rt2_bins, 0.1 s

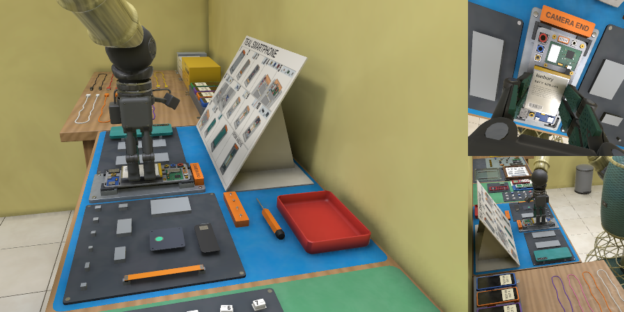R 629 62 43, 0 0 -100, -6 -100 0, 59. Camera 603 -649 359, 28 88 -39, 96 -29 2

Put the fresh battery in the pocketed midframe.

0 128 128 128 128 128 128 130
